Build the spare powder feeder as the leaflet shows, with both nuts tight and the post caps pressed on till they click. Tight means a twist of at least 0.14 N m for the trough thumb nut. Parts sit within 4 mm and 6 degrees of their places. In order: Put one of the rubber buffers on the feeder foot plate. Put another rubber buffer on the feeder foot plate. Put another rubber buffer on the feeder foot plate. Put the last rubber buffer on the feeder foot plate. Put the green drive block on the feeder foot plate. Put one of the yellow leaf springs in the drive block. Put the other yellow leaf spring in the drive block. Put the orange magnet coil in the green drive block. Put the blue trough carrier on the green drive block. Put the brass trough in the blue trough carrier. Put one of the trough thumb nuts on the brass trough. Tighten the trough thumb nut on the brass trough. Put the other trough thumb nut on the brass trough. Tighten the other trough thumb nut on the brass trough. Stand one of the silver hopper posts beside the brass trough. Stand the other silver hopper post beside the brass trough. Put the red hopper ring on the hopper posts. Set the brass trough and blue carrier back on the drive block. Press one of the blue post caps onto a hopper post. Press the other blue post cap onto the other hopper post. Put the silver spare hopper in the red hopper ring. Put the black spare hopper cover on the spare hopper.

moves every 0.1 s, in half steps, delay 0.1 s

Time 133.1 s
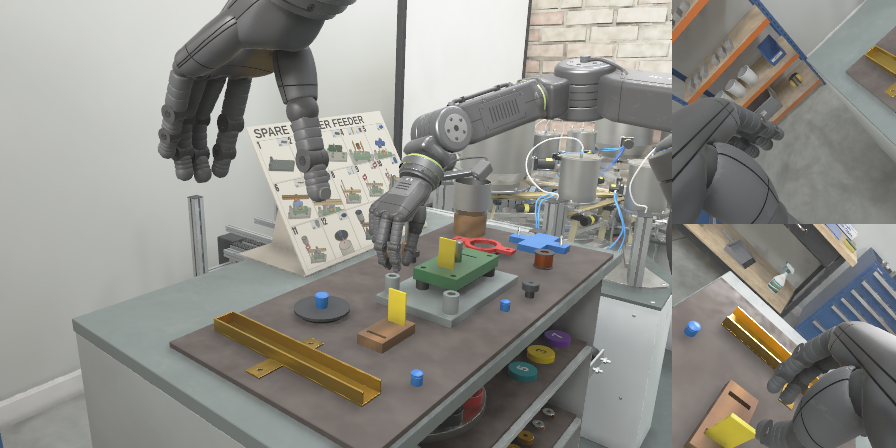C516 R523565437494600493434491425020t512523605i520555606m505556605r492533555l482533550e604510493 L489514340500600500575500434080t513510603i518411604m503410605r489410602l476412586e561488277

hold
R502500499
hold
R502508501
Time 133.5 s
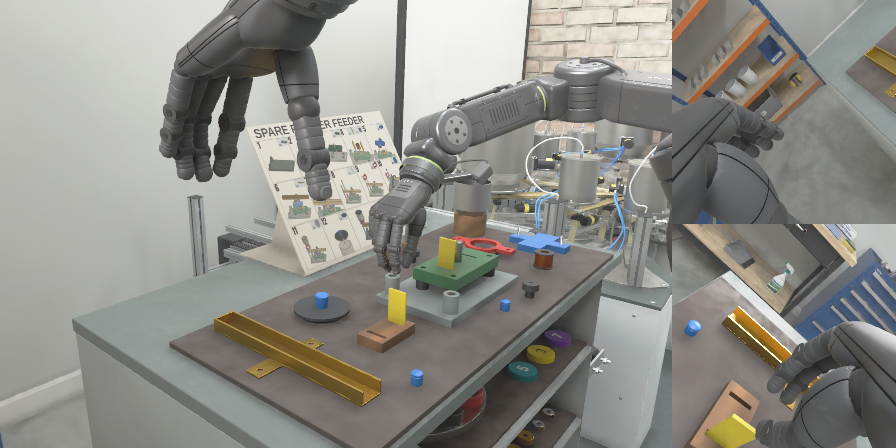C516 R523566437493600493434490425020t512523605i520555606m505556605r492533555l482533550e604510493 L489514340500600500575500434080t513510603i518411604m503410605r489410602l476412586e561488277

R501522502500498500500
R501538502
R501546502
R502546501
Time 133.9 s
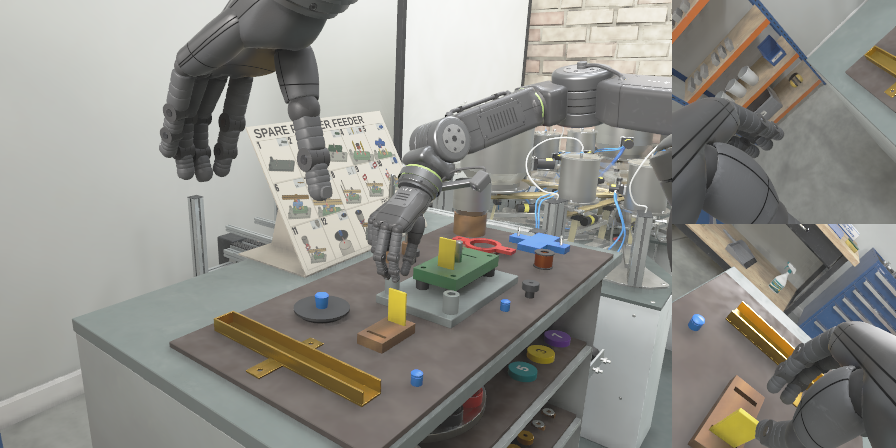C516 R522571437494600493435490425020t512523605i520555606m505556605r492533555l482533550e603513492 L489514340500600500575500434080t513510603i518411604m503410605r489410602l476412586e561488277

R502542501
R504530499
hold
R502506499
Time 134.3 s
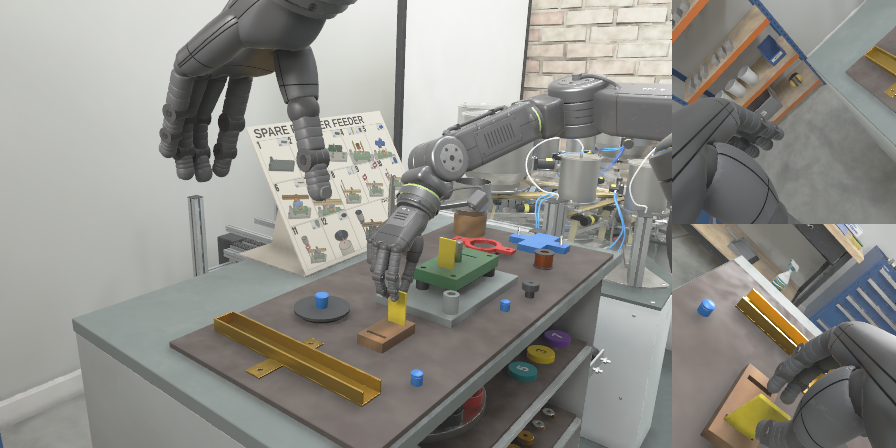C516 R522576437494600493435490425020t512523605i520555606m505556605r492533555l482533550e602517492 L489514340500600500575500434080t513510603i518411604m503410605r489410602l476412586e561488277

hold
R502500501
hold
Rt500503500i500497500m500497500
R504500501t500505500i500494500m500495500
Rt500505500m500495500
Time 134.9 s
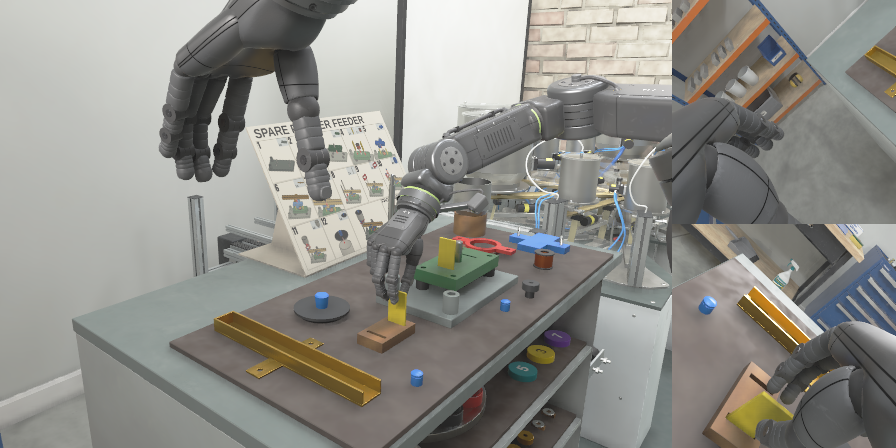C516 R522577437494600493435490425017t512524605i520554606m505554605r492533555l482533550e602517492 L489514340500600500575500434080t513510603i518411604m503410605r489410602l476412586e561488277

R504502501t500505500i500494500m500495500
Rt500505500i500494500m500495500e498494499
Rt500505500i500494500m500495500
Rt500505500i500494500m500495500
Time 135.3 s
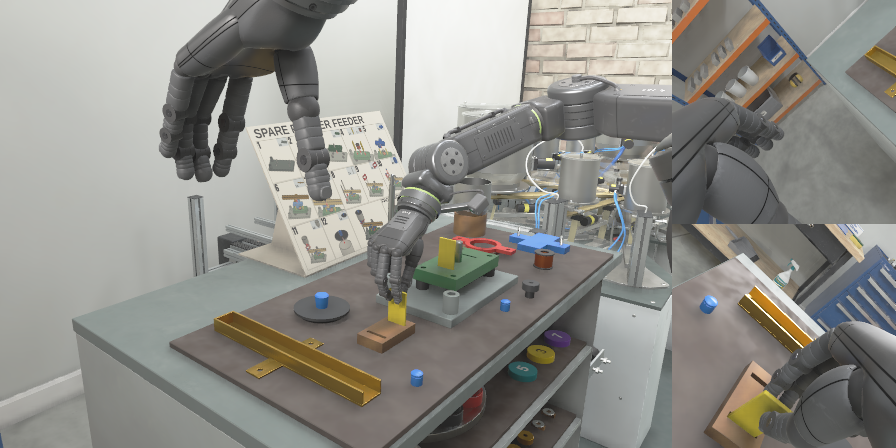C516 R523577437494600493435490425004t512530605i520547606m505548605r492533555l482533550e602517492 L489514340500600500575500434080t513510603i518411604m503410605r489410602l476412586e561487277

Rt500503500
R502494499t501505498i499497498m500498499l500500499
R502478501t501510496i498495498m499497498r500500498l500500498
R502454501t502514494i498494497m499496497l501500498
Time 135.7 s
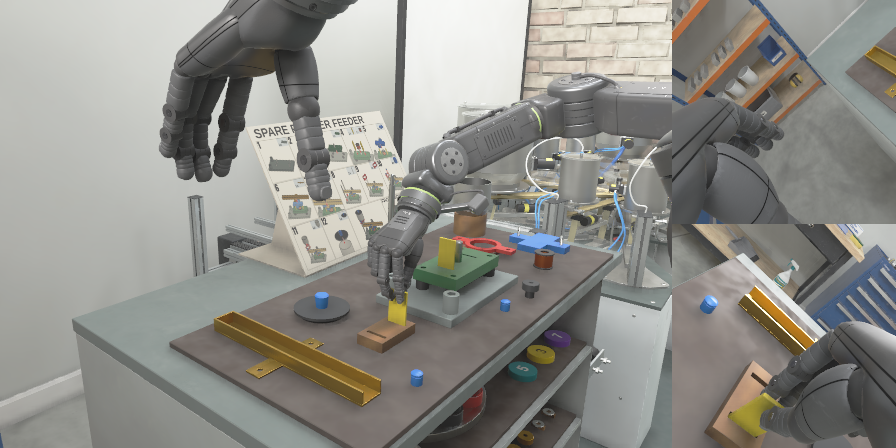C516 R523577437494600493435490425001t513531605i520544606m505545606r492533555l482533550e602516492 L489514340500600500575500434080t513510603i518411604m503410605r489410602l476412586e561487277

R506422505t501512495r500500497l501500498
R514400511t502512496i498492497m500494497l501500498
R531396535r500500498e543448519
R551406560r500500498l500500498
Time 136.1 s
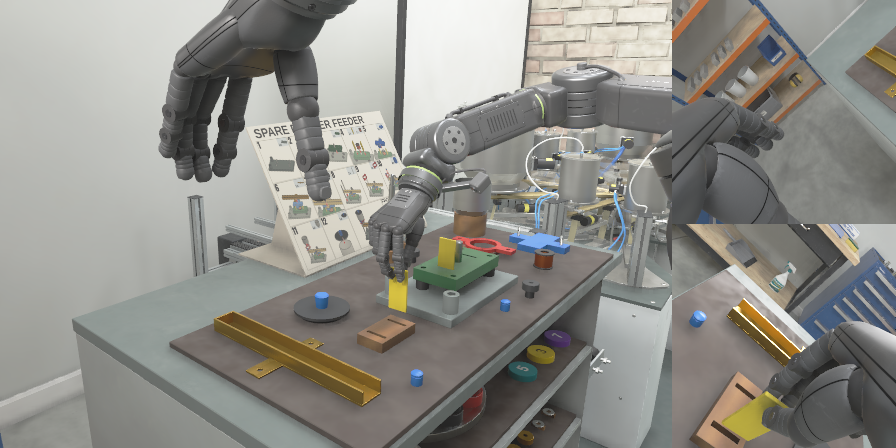C516 R523565438494600493435490425000t512533604i520544606m505545605r492533552l483533547e606509494 L489514340500600500575500434080t513510603i518411604m503410605r489410602l476412586e561487277

R569430586
R580450602r500500498l500500498
R586464608e608504535
R588470610e606504527
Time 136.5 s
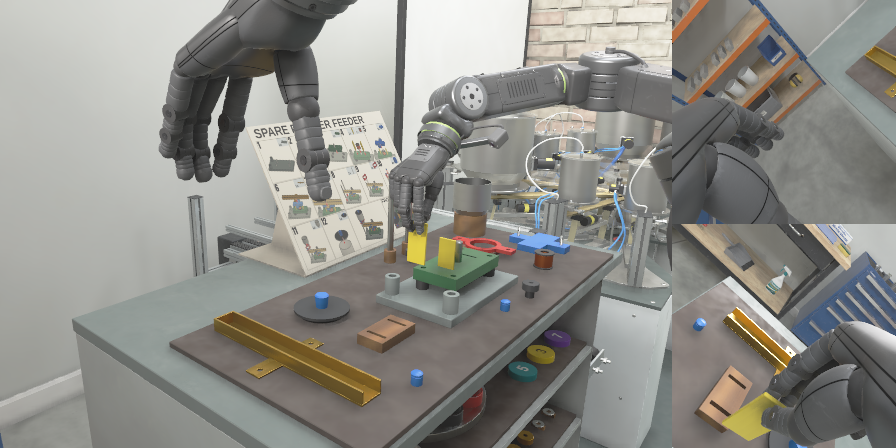C516 R534553451493599493435490425000t512532604i520544606m505545605r492533550l482533545e622507500 L489514340500600500575500434080t513510603i518411604m503410605r489410602l476412586e561488277

R589472612i499493498r500501498l500501499e606506521
R589474612e602506514
R589482612
R585498606
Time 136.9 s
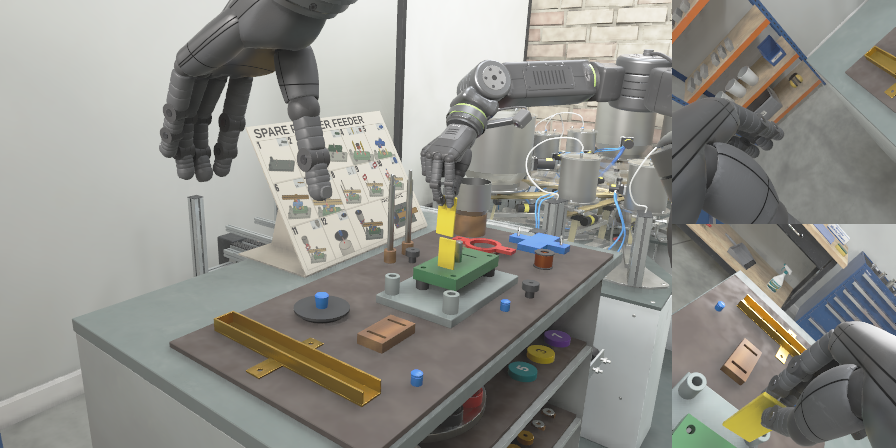C516 R547549469493599493435490425000t513532604i521544606m505545605r492534548l482534544e639508503 L489514340500600500575500434080t513510603i518411604m503410605r489410602l476412586e561487277

R569534586
R548568559r499501499l500501499
R526578532
R512566513
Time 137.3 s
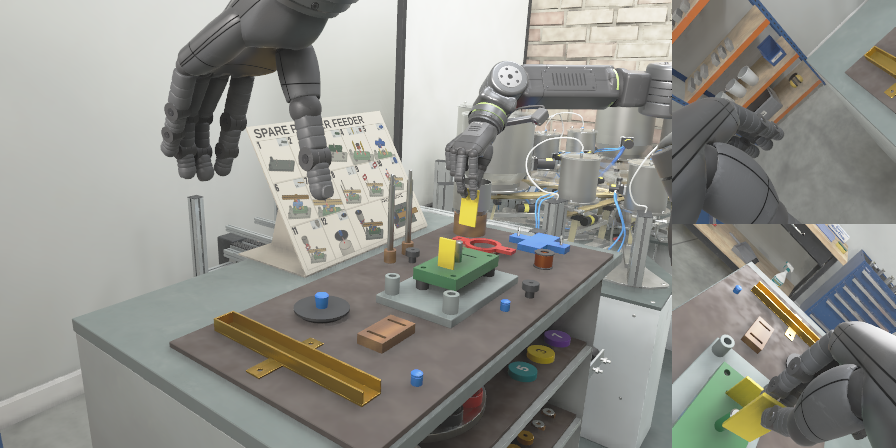C516 R558554483493599492435490425000t512532604i521543606m505545605r492535547l482535543e648513503 L489514340500600500575500434080t513510603i518411604m503410605r489410602l476412586e561487277

R506546505
R504532501m499495498r500501500e496506499
R502520499
hold
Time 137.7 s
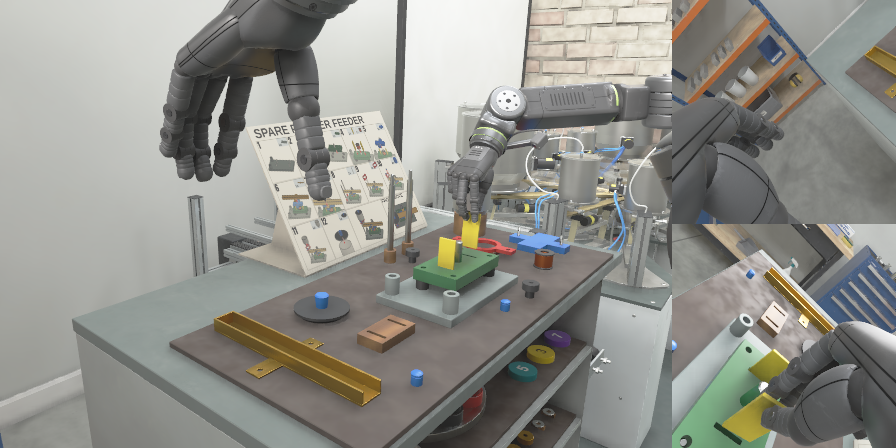C516 R559562484494600493435490425000t512532604i521544606m505545605r491535547l482535543e648515503 L489514340500600500575500434080t513510603i518411604m503410605r489410602l476412586e561487277

R502502499
hold
hold
R500500500496508499500
R499502498492514500500
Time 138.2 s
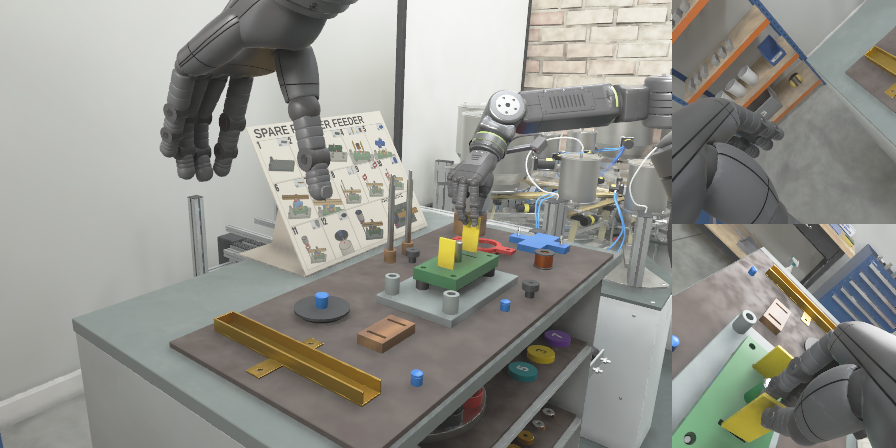C516 R559563484494600493435490425000t512532604i521544606m505545605r491536547l482535543e648515503 L489514340500600500575500434080t513510603i518411604m503410605r489410602l476412586e561487277

R499504498492514500500
R502506499
R502508499
R502510499
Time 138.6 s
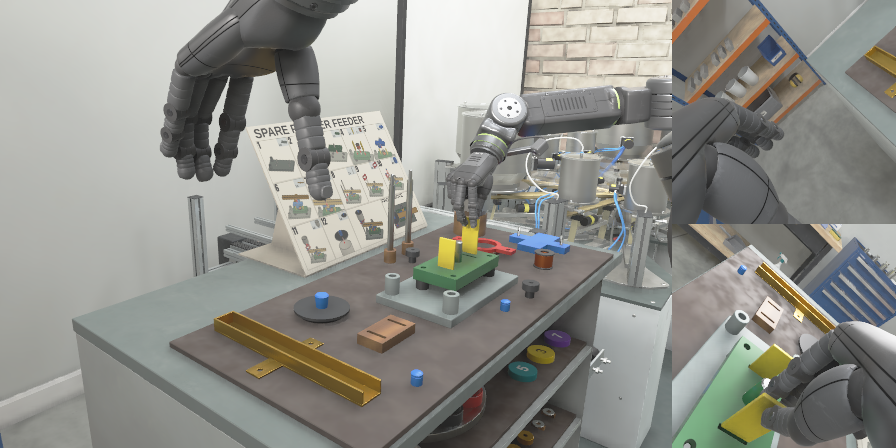C516 R558564484493599489430488430000t512532604i521544606m505545605r491536547l482535543e649516503 L489514340500600500575500434080t513510603i518411604m503410605r489410602l476412586e561487277

R502512499
R502514499i497493496
R502514499
R502514499
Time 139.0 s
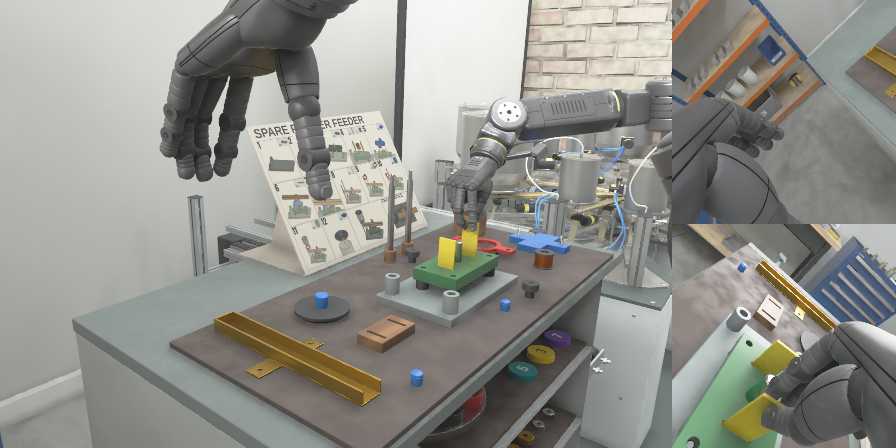C516 R558566484493599489430487430000t512532604i520543606m505545605r491536547l482535543e649517503 L489514340500600500575500434080t513510603i518411604m503410605r489410602l476412586e561487277

R502514499
R502512499
hold
hold
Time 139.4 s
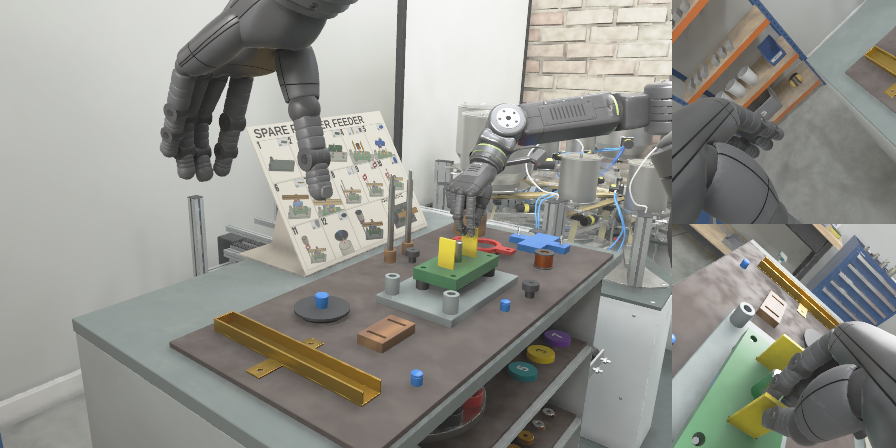C516 R558568484493599489430487430000t512532604i519544605m505545605r491536547l482535543e649518503 L489514340500600500575500434080t513510603i518411604m503410605r489410602l476412586e561487277

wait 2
R502498499t501506498i500496499m500497499
R502496499t500499500i500499500m500499500
Ri500501500m500501500
Rt500499500i500502500m500502500
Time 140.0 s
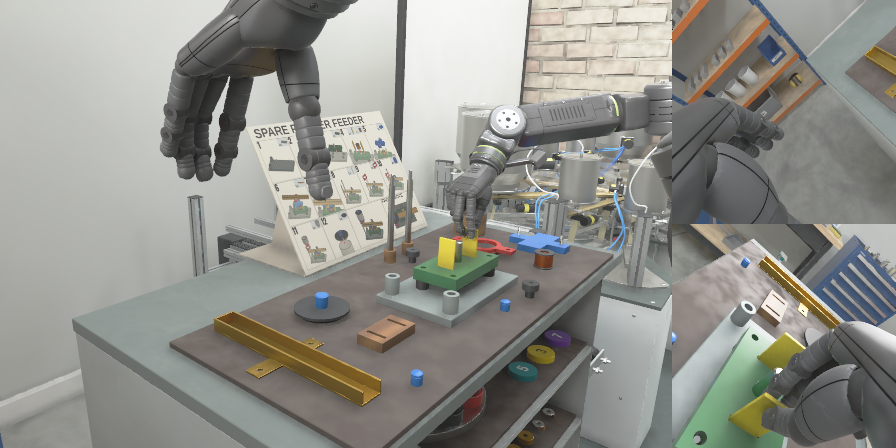C516 R558569484493599489430488430002t512531605i520544606m505545606r491536547l482535543e649518503 L489514340500600500575500434080t513510603i518411604m503410605r489410602l476412586e561487277

Rt500499500i500503500m500503500
R502494499t500498500i499503500m500503500
R504470499t501492500i500509500m500508500r500500502l500499502
R511448503500504500500t501487500i500514500m500513500r500499503l501498503
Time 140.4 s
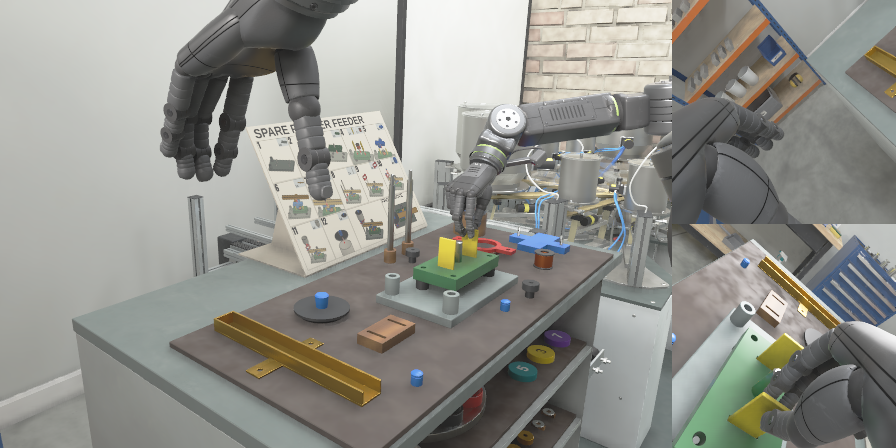C516 R558568484493599489430488430006t512530605i520547606m505548606r491536547l482535543e649518503 L489514340500600500575500434080t513510603i518411604m503410605r489410602l476412586e561487277

R545450520502514499500t501483500i500517500m500517500r500498504l501498505
R586474537503526497500t500487500i500514500m500514500r500499505l500500503e595486483
R618500553505536496500l500500503e625492470
R630516560505540496500r500500503
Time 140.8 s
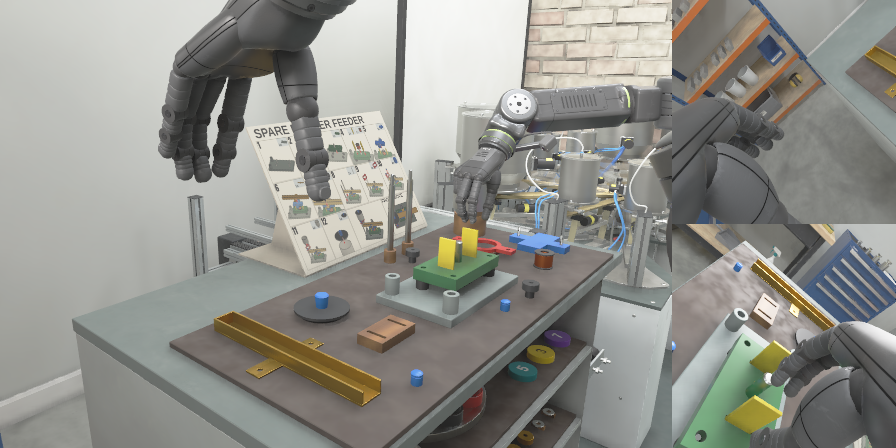C516 R563562486493599491425489434039t513514605i519565606m505565606r492534552l482533547e656515502 L489514340500600500575500434080t513510603i518411604m503410605r489410602l476412586e561487277

R634524561505540496500
R632530560505540496500r500500502l500500501
R625536557503538495500m501500500r500500501
R613542551503536495500
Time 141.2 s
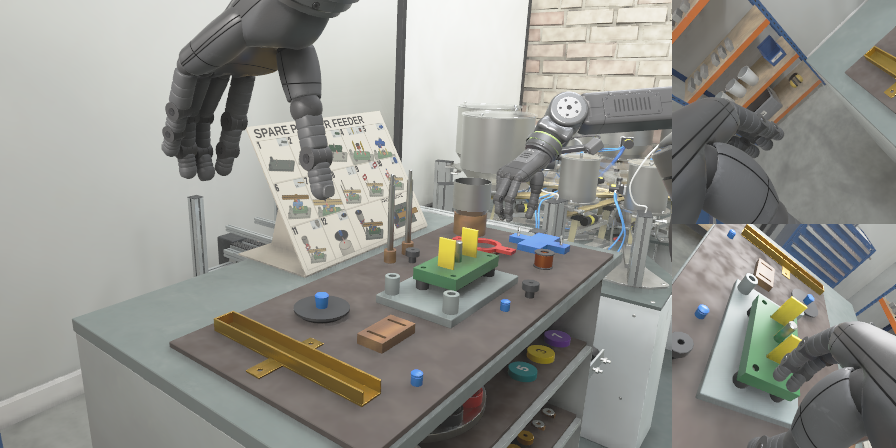C516 R587566497493600496411492455045t512510605i520568606m505569606r492534555l482533549e683517492 L489514340500600500575500434080t513510603i518411604m503410605r489410602l476412586e561487277

R582548537503524497500
R547550520503514497500
R519538507
R505522503
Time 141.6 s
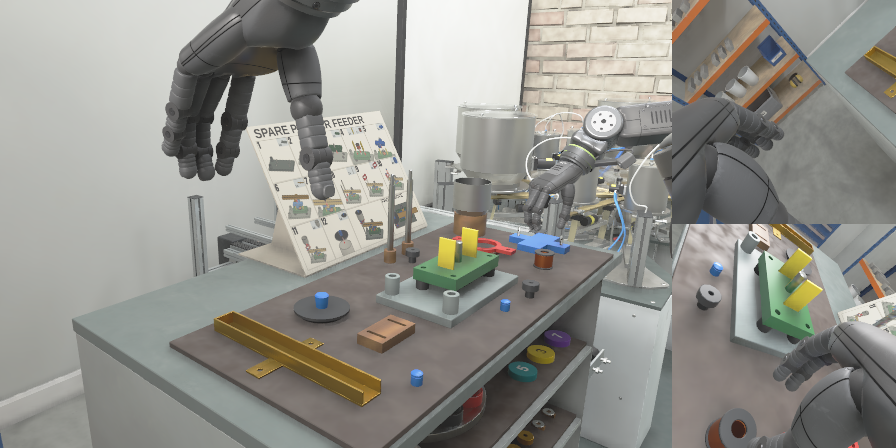C516 R600573503494600498406493467045t512510605i520568606m506569606r492534555l482533550e690517486 L490514340500600500575500434080t513510603i518411604m503410605r489410602l476412586e561487277

hold
hold
hold
hold
hold
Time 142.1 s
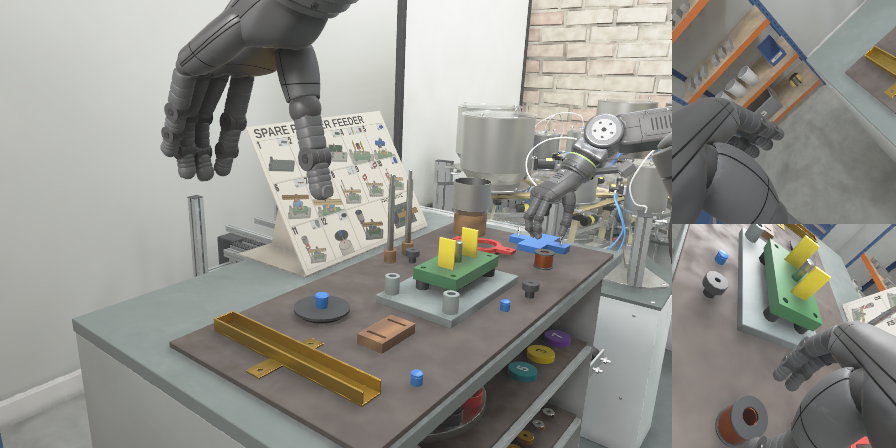C516 R600575504494600498406494468045t512510605i520568606m506569606r492534555l482533550e690518487 L489514340500600500575500434080t513510603i518411604m503410605r489410602l476412586e561487277

R499498498
R497498497
hold
R499500498
hold
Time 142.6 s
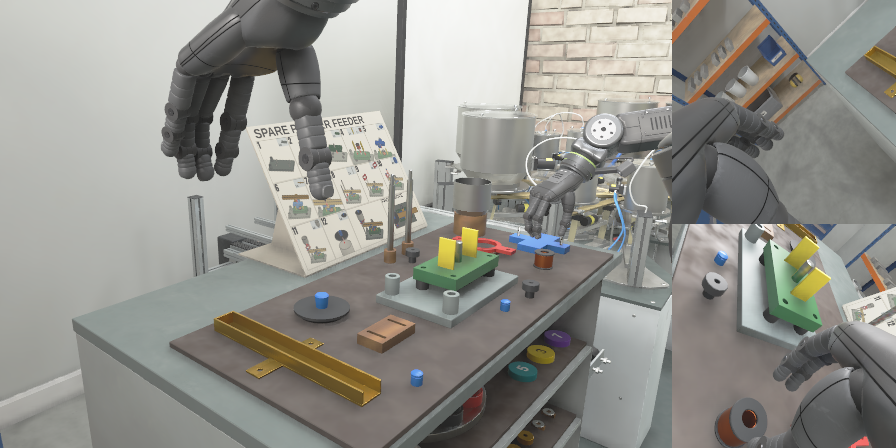C516 R600575503494600498406494468045t512510605i520568606m506569606r492534555l482533550e690518487 L489514340500600500575500434080t513510603i518411604m503410605r489410602l476412586e561487277

hold
R499516498
R499532498
R499544498
R498546499
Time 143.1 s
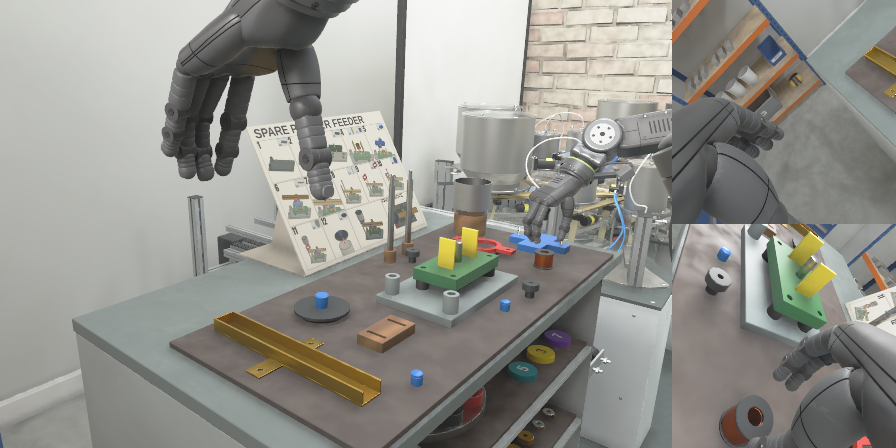C516 R600579503494600498406494468045t512510605i520568606m506569606r492534555l482533550e689518487 L489514340500600500575500434080t513510603i518411604m503410605r489410602l476412586e561487277

R500544500
R500538500
R502526499
hold
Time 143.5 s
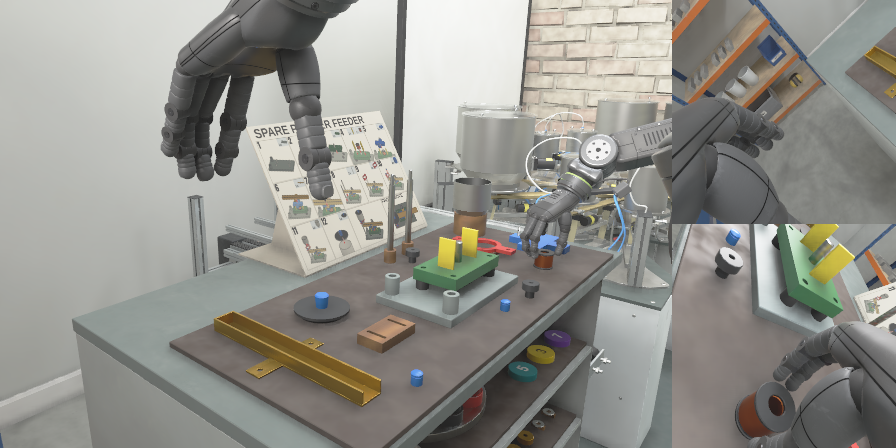C516 R599586503494600498406494468045t512510605i520568606m506569606r492534555l482533550e688519489 L489514340500600500575500434080t513510603i518411604m503410605r489410602l476412586e561487277

hold
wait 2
Rt500505500i500495500m500494500
R499500498t500511500i500489500m500488500
Rt500512500i500488500m500487500
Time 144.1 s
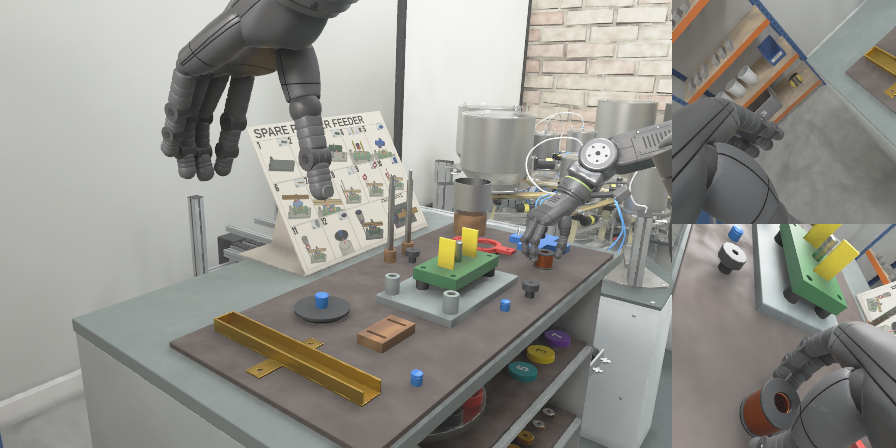C516 R599586503494600498406494468044t512511605i520567606m506567606r492534555l482533550e687519489 L489514340500600500575500434080t513510603i518411604m503410605r489410602l476412586e561487277

Rt500510500i500494500m500494500
Rt500501499m500498499
Rt501509497i500495498m499495497r500500499
Rt502518494i499491497m499491496r500500497l501500498
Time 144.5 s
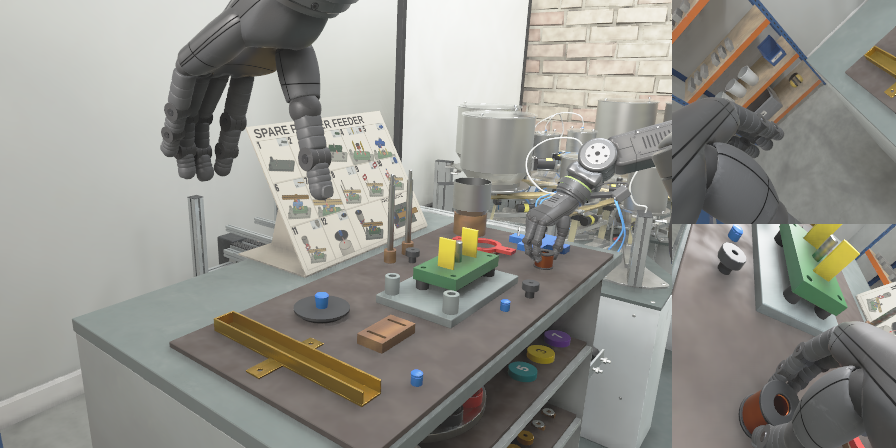C516 R599586503494600498406494468028t512518605i520558606m506559606r492534555l482533550e687519489 L489514340500600500575500434080t513510603i518411604m503410605r489410602l476412586e561487277

R502496499t502523493i499489497m499489496
R502474499
R501446498t501515496i499493498m500492497r500500498l500500498
R499410498r500500498
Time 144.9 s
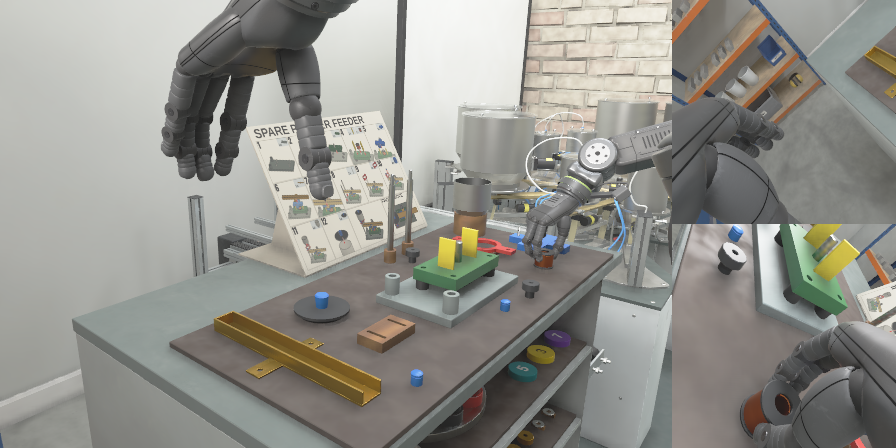C516 R599585503494600498406494468024t513520604i520557605m505557605r492534553l482533548e688518488 L489514340500600500575500434080t513510603i518411604m503410605r489410602l476412586e561487277

R492386494500502500500r500500498l500500498
R472380481498510501500t501518495i499492498m500491497r500500498l500501498
R444392466498518501500t501520495i499491498m500490497r500500498
R417424449500528500500t502522493i498490497m500489496r500501498l500501498
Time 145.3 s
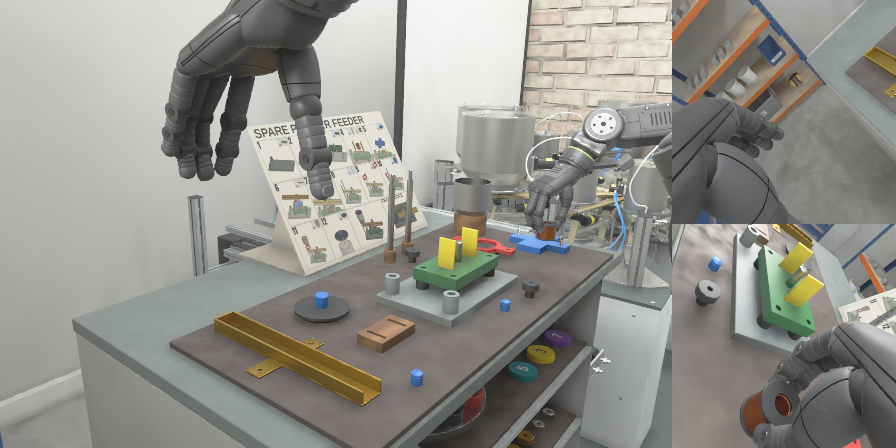C516 R597567502494600498405494470025t512520604i520557605m505557605r492534550l482534545e689517488 L489514340500600500575500434080t513510603i518411604m503410605r489410602l476412586e561487277

R394452437500534500500r500501498
R384472430500538500500i498489497e415486552 Le500500500
R379480427499538502500r500501499l500501499e399484554
R378484425501540502500e382474553
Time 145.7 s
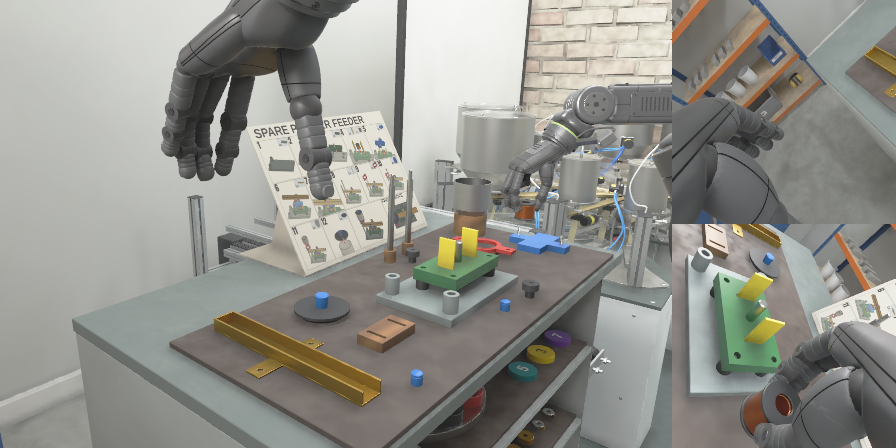C516 R580560492495600499401495489024t512520604i520557605m505558605r492535548l482535543e677515495 L489514340500600500575500434080t513510603i518411604m503410605r489410602l476412586e561487277

R378486425501540502500e366478549
R383490428501538502500e353480539
R393498433501534502500
R423512451501526502500
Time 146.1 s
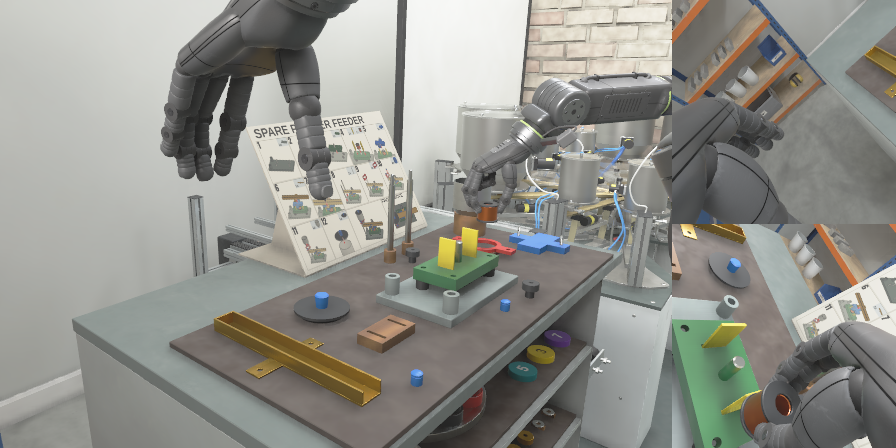C516 R560558481495600500401495510024t512521604i520557605m505558605r492535547l482536543e655512502 L489514340500600500575500434080t513510603i518411604m503410605r489410602l476412586e561487277

R456524471
R483530486
R499528496
hold
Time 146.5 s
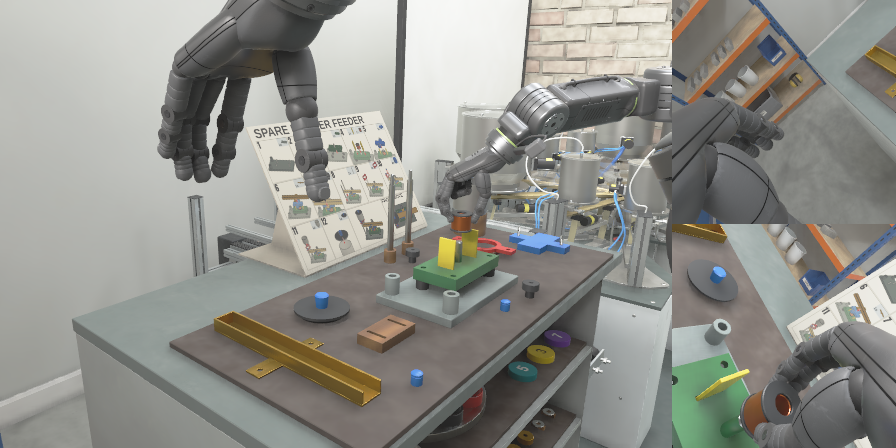C516 R552560476495600501402495519024t512521604i520557605m505558605r492535547l482536543e646513503 L489514340500600500575500434080t513510603i518411604m503410605r489410602l476412586e561488277

R502508499
R502502499
hold
hold
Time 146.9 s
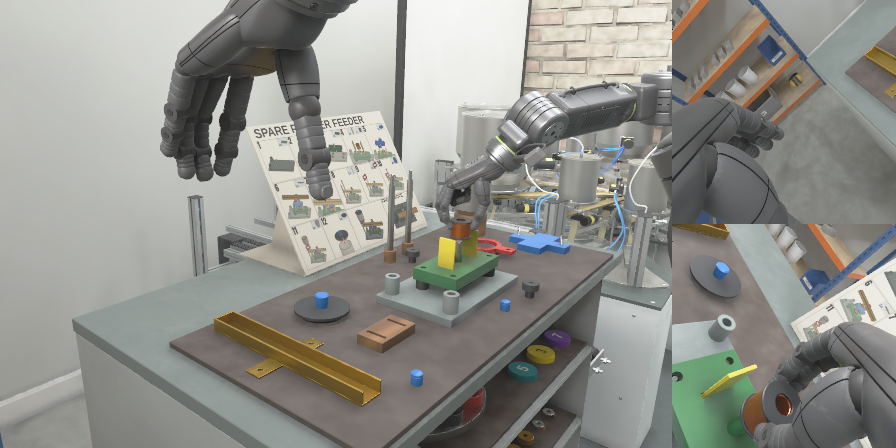C516 R552563476495600501402495519024t512521604i520557605m505558605r492535547l482536543e646514503 L489514340500600500575500434080t513510603i518411604m503410605r489410602l476412586e561488277

hold
hold
hold
hold
R504498501
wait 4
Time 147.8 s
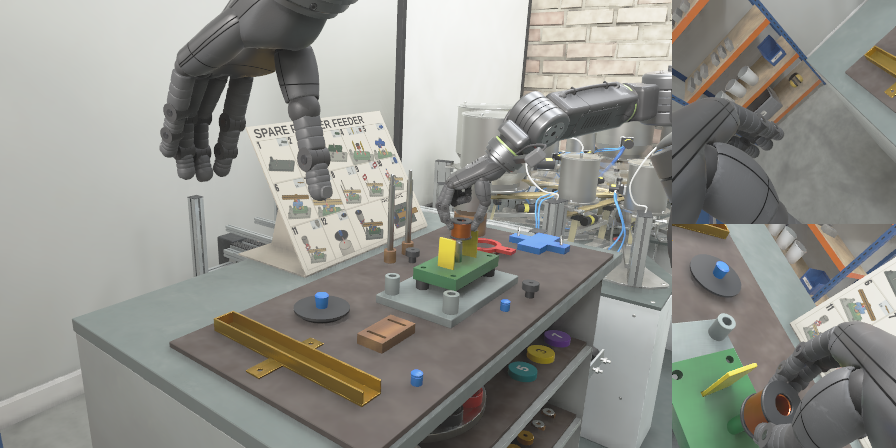C516 R553563476495600501402495519024t512521604i520557605m505558605r492535547l482536543e647514503 L489514340500600500575500434080t513510603i518411604m503410605r489410602l476412586e561488277

R499500498498500499500
R497500497495500497500
R497502497
R499504498
R502508499
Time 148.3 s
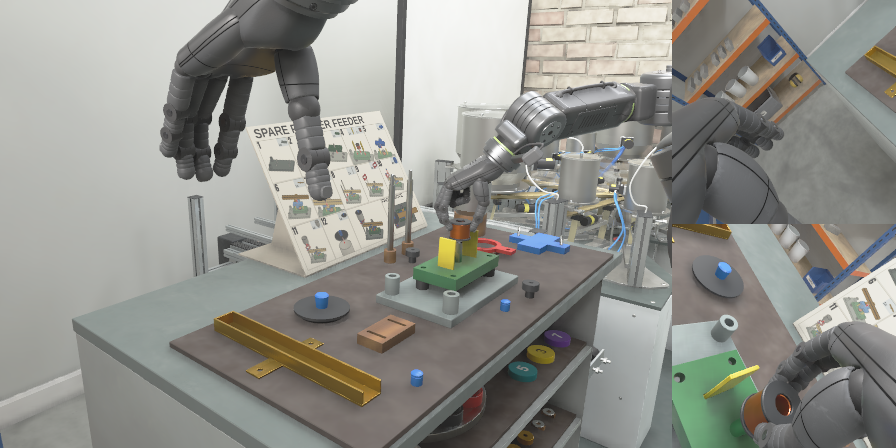C516 R552564476496600499402496519024t512521604i520557605m505558605r492535547l482536543e646514503 L489514340500600500575500434080t513510603i518411604m503410605r489410602l476412586e561488277

R504510499
R504512499
R502514499
R502522499
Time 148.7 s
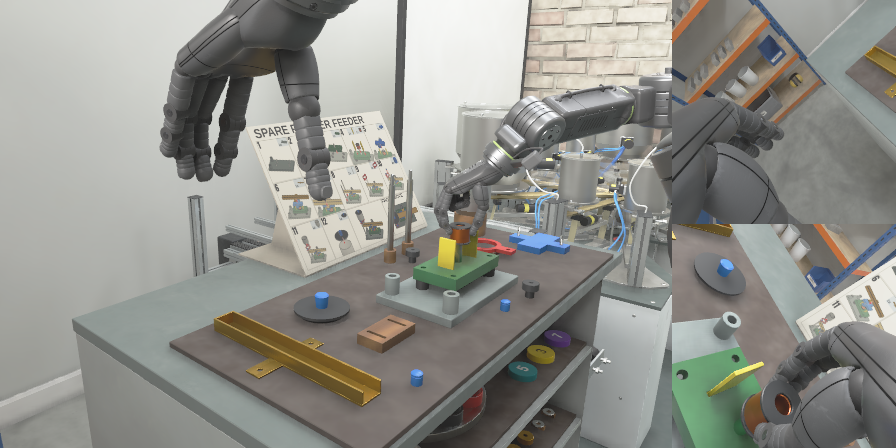C516 R552566476496600499402496519024t512521604i520557605m505558605r492535547l482536543e646515503 L489514340500600500575500434080t513510603i518411604m503410605r489410602l476412586e561488277

R502530499
R504534499
R504536499
R504528499
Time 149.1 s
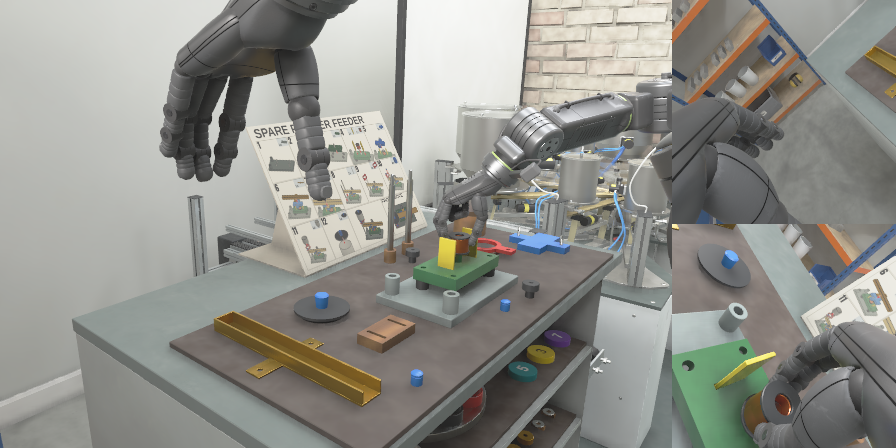C516 R552571476496600499402496519024t512521604i520557605m505558605r492535547l482536543e645518503 L489514340500600500575500434080t513510603i518411604m503410605r489410602l476412586e561488277

R502520499
hold
hold
hold
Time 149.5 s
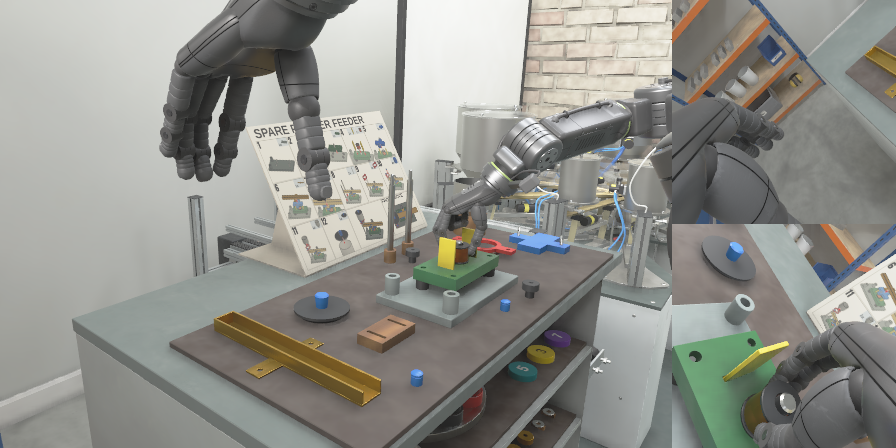C516 R552574476496600499402496519024t512521604i520557605m505558605r492535547l482536543e645519503 L489514340500600500575500434080t513510603i518411604m503410605r489410602l476412586e561488277

hold
Rt500511497i499494498m500494498
Rt500501500i500499500m500499500
R502496499t500499500i500501500m500501500
Rt501499500i500502500m500502500
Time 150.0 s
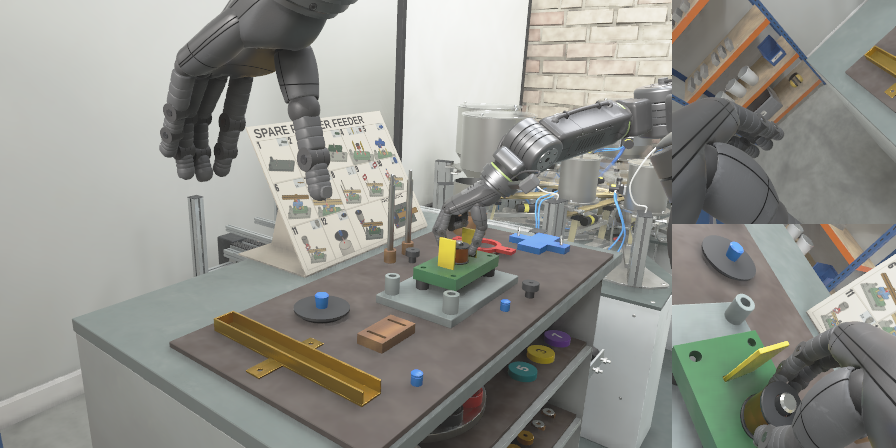C516 R552574476496600499402496519027t512518604i520558605m505559606r492535547l482536543e645519503 L489514340500600500575500434080t513510603i518411604m503410605r489410602l476412586e561488277

Rt500499500i500503500m500502500
R504496499t500498500i500503500m500503500
R502484499t500492500i500508500m500508500r500499502l500498502
R502470499t500493500r500499505l500499502e502482501
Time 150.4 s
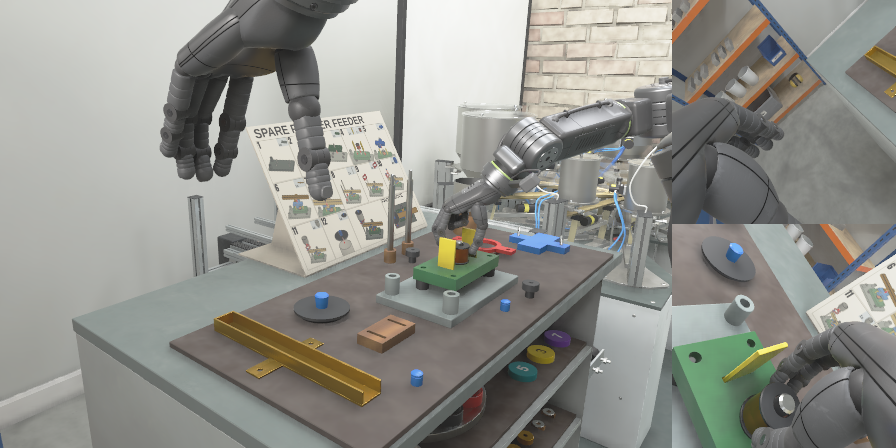C516 R552573476496600499402496519035t512515604i520562605m505563606r492535548l482535543e645519503 L489514340500600500575500434080t513510603i518411604m503410605r489410602l476412586e561488277

R502460499l501498504e502478501
R504460499t500499500l500499502e499476498
R504472499r500500502
Rl500500501
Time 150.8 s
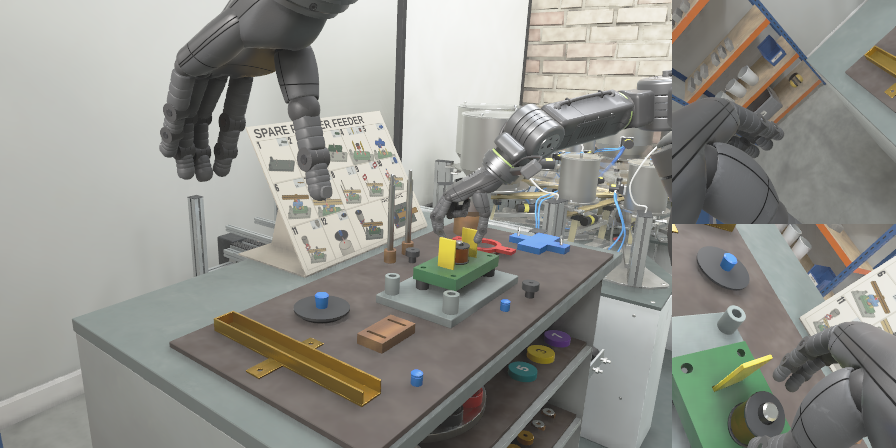C516 R552567476496600499402496519044t512511604i520567605m505568606r492534552l482533546e645516503 L489514340500600500575500434080t513510603i518411604m503410605r489410602l476412586e561487277

Rr500500502
R502498499l501500501
Rr500500502l500500501
Rl500500501
R505488503t500495500i500506500m500505500l500500501
R511466509t500489500i500511500m500511500l501500502
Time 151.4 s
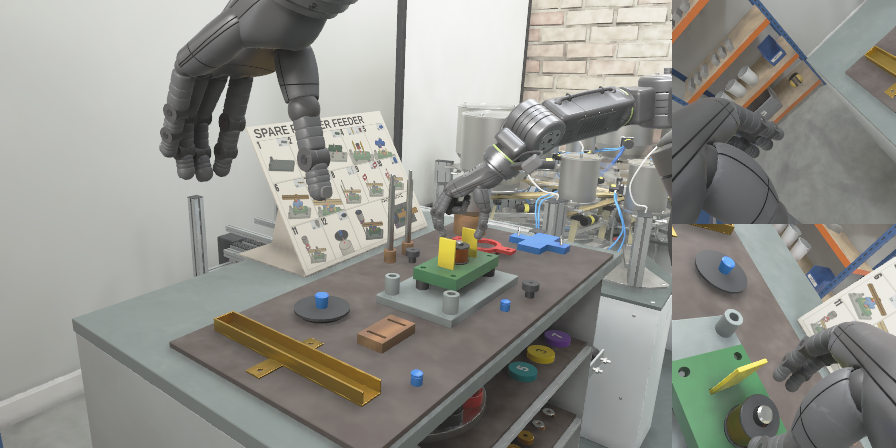C516 R552566476496600499402496519044t512511604i520567605m505568606r492534555l482533548e646515503 L489514340500600500575500434080t513510603i518411604m503410605r489410602l476412586e561487277

R529456527t500484500i500516500m500515500
R553464553t501486500i500511501m500513500l500500501
R574486574499498498500i500507500
R588506589i500503500
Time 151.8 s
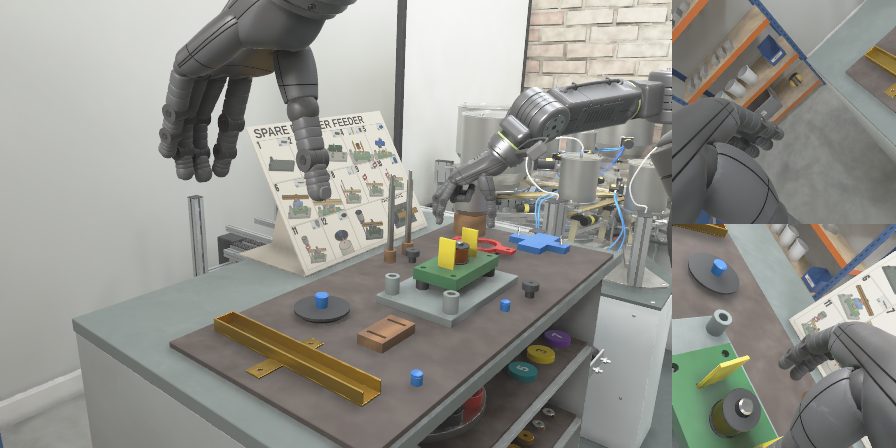C516 R557561481496600499402496519077t513494604i520584606m506584606r492534556l482533550e655513502 L489514340500600500575500434080t513510603i518411604m503410605r489410602l476412586e561487277

R592520594501498498500t500499500
R594526595501498498500
R592528594
R592528594501498498500
